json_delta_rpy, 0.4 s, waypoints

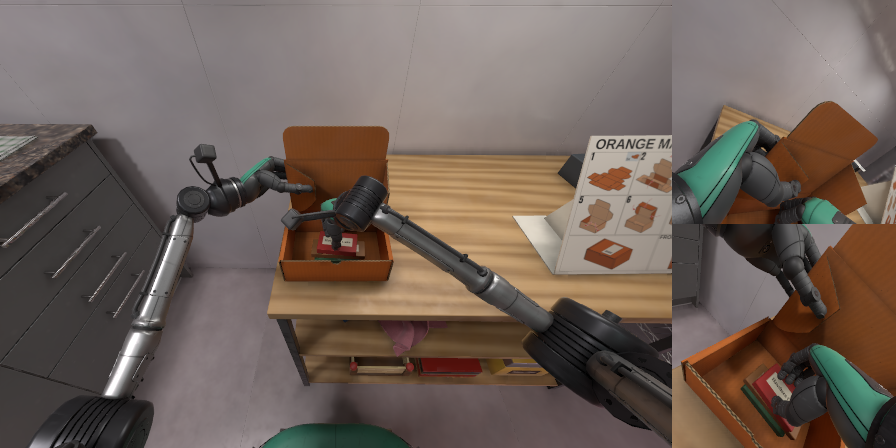R 509 7 846, 0 2 -100, 97 26 0, 25, tips 15 27 123, 21 67 125, 4 68 124, -13 70 122, -27 72 109. L 584 63 958, 7 -97 -25, -100 -6 -5, 26, tips 15 -16 125, 21 -55 126, 4 -58 125, -13 -60 121, -27 -56 109. Base. Head 0 39. Camera 141 0 1286, 69 0 -73, 0 -100 0

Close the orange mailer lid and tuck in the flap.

{"right": {"position": {"x": -0.7, "y": -1.7, "z": -14.7}, "rotation": {"roll": 0.0, "pitch": 0.4, "yaw": -0.3}, "grip": 0.24, "thumb": {"thumb_x": 0.1, "thumb_y": 1.2, "thumb_z": 0.0}, "index": {"index_x": 0.0, "index_y": 0.2, "index_z": 1.0}, "middle": {"middle_x": 0.0, "middle_y": 0.5, "middle_z": 0.0}, "ring": {"ring_x": 0.0, "ring_y": 0.3, "ring_z": 0.1}, "little": {"little_x": -0.1, "little_y": -0.2, "little_z": 0.0}}, "left": {"position": {"x": 2.2, "y": -0.2, "z": -1.9}, "rotation": {"roll": 0.0, "pitch": -0.2, "yaw": 0.6}, "grip": 0.00, "thumb": {"thumb_x": 2.4, "thumb_y": -38.9, "thumb_z": -11.5}, "index": {"index_x": -2.3, "index_y": 20.7, "index_z": -11.6}, "middle": {"middle_x": 1.0, "middle_y": 9.5, "middle_z": -4.1}, "ring": {"ring_x": 1.0, "ring_y": 4.1, "ring_z": -1.0}, "little": {"little_x": -0.6, "little_y": 3.0, "little_z": -0.9}}, "base": {"forward": 0.1, "left": -0.7, "turn_left": 0.0}, "head": {"pan": 0.1, "tilt": 0.0}}
